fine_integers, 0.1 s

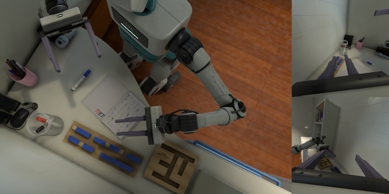R 396 23 433, 39 91 -9, 92 -39 7, 128. L 460 258 286, 66 -63 -42, -64 -76 13, 36. Base. Camera 429 350 1104, -14 -12 -98, -69 72 1
39583,2250,43281,-15588,-11016,-14916,12800,46001,25838,28607,21996,-6949,13303,3553,0,0,0

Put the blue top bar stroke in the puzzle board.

39561,2240,43307,-15571,-11022,-14908,12800,48018,25255,27044,21996,-7661,12806,3553,-27,1,1
